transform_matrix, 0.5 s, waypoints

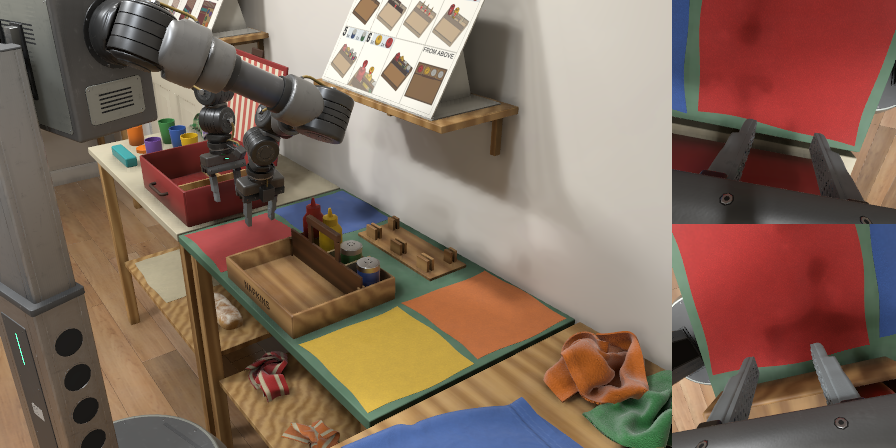R 419 -127 104, 7 20 -98, 95 -30 1, 53. L 473 56 102, -2 -8 -100, -96 29 0, 54. Base. Camera -631 -1300 842, 68 59 -44, 65 -76 -3
right matrix: 0.290 0.955 0.066 0.419 0.934 -0.297 0.196 -0.127 0.207 0.005 -0.978 0.104; gripper: 0.053
left matrix: -0.292 -0.956 -0.021 0.473 -0.953 0.293 -0.081 0.056 0.083 -0.003 -0.997 0.102; gripper: 0.054
base: 0.000 0.000 0.000

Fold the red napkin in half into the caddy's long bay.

right matrix: 0.265 0.962 0.060 0.420 0.942 -0.272 0.198 -0.116 0.207 0.004 -0.978 0.104
left matrix: -0.271 -0.962 -0.024 0.468 -0.959 0.272 -0.082 0.069 0.085 0.001 -0.996 0.102
base: 0.002 0.000 -0.041
